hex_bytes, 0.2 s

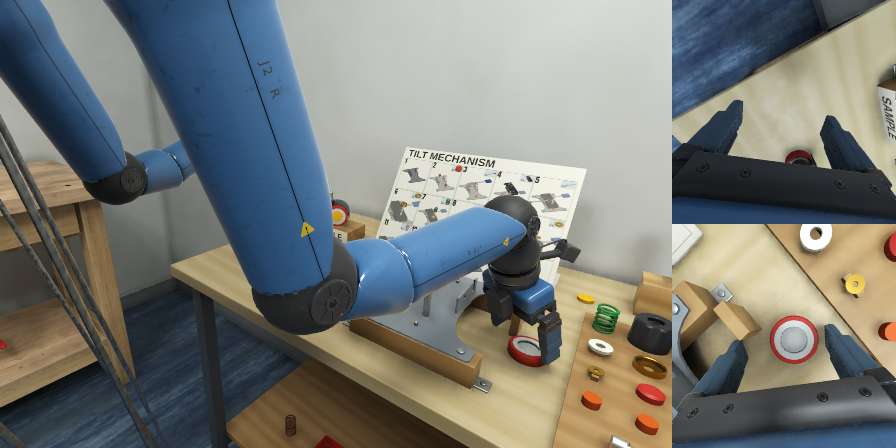R 319 372 511, 35 93 14, 37 0 -93, 93. L -225 310 935, 6 99 10, 97 -8 25, 94. Base. Camera 407, 1 34 94, 100 -2 0

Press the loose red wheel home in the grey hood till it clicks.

7C980288A800800800022800800800800800800000800800800
